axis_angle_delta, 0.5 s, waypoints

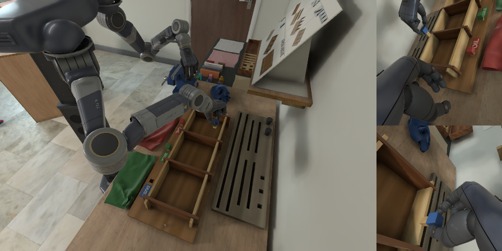R 539 -186 149, 31 -14 -94, 54 84 5, 7, tips 15 31 124, 15 62 125, 7 45 62, -10 42 56, -22 41 51. L 425 103 183, 2 -5 -100, -35 94 -5, 22, tips 16 -28 125, 24 -65 125, 7 -65 125, -10 -40 66, -21 -39 59. Base. Camera 390 -731 720, 4 68 -74, 100 -4 1

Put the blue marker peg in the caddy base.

right position: 0.0 0.0 0.0; rotation: 0.48 0.52 -0.71 0.1; gripper: 0.0; thumb: 0.2 1.9 -0.6; index: 0.3 -1.9 -0.7; middle: 0.0 0.0 0.0; ring: 0.0 0.0 0.0; little: 0.0 0.0 0.0
left position: 0.0 0.0 0.0; gripper: 2.2; thumb: 0.0 0.0 0.0; index: 0.0 0.0 0.0; middle: 0.0 0.0 0.0; ring: 0.0 0.0 0.0; little: 0.0 0.0 0.0
base: 0.0 0.1 -3.7
